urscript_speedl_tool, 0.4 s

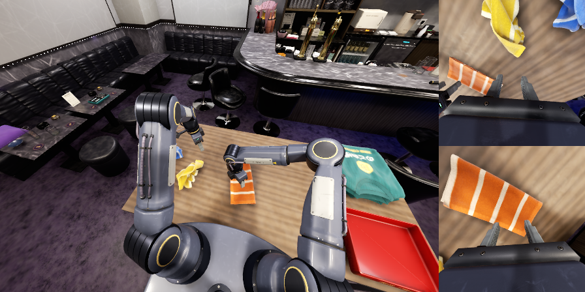R 104 712 358, 21 98 -5, 50 -15 -85, 54. L -108 643 539, 19 98 -5, -40 13 91, 40. Base. Camera 820, 0 76 64, 100 0 0

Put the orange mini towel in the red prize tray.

speedl(in_tool([0.051, -0.035, 0.020, 0.10, -0.21, 0.57]), a=5) # right
rq_move(122) # right
speedl(in_tool([0.080, -0.003, -0.035, -0.09, 0.20, 0.52]), a=5) # left
rq_move(162) # left
set_base([0.000, 0.000, 0.000])
